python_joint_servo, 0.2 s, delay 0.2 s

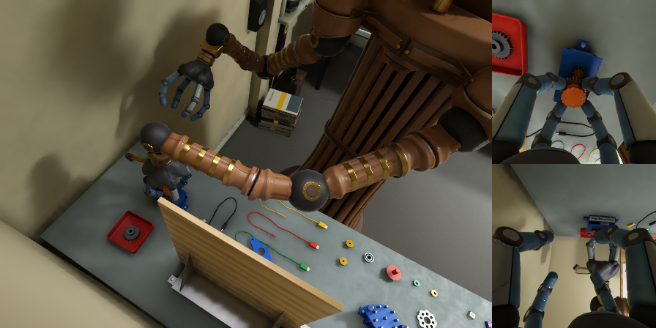R joints 106 40 -72 140 64 -83 -55, 556 -442 210, 76 23 -61, 13 86 49, 100, tips 0 -60 179, 59 0 179, 0 60 179, -59 0 179. L joints -15 74 -65 52 61 -97 141, 729 -252 84, 1 -1 -100, -16 -99 1, 46, tips 0 33 179, 33 0 179, 0 -32 179, -33 0 179. Torso joints 283. Base. Camera 883 231 965, -41 -39 -83, -77 63 9
right.servo_j([1.857, 0.695, -1.262, 2.445, 1.115, -1.453, -0.956])
right.gripper.move(0.100)
right.move_thumb(0.000, -0.060, 0.179)
right.move_index(0.059, 0.000, 0.179)
right.move_middle(0.000, 0.060, 0.179)
right.move_ring(-0.059, 0.000, 0.179)
left.servo_j([-0.257, 1.283, -1.135, 0.904, 1.069, -1.701, 2.468])
left.gripper.move(0.046)
left.move_thumb(0.000, 0.033, 0.179)
left.move_index(0.033, 0.000, 0.179)
left.move_middle(0.000, -0.032, 0.179)
left.move_ring(-0.033, 0.000, 0.179)
torso.move(0.283)
base.move(0.000, 0.000, 0.000)

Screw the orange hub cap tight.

right.move_index(0.060, 0.000, 0.179)
right.move_ring(-0.060, 0.000, 0.179)
left.servo_j([-0.257, 1.304, -1.175, 0.885, 1.112, -1.685, 2.177])
left.gripper.move(0.023)
left.move_thumb(0.000, 0.026, 0.179)
left.move_index(0.024, 0.000, 0.179)
left.move_middle(0.000, -0.029, 0.179)
left.move_ring(-0.027, 0.000, 0.179)
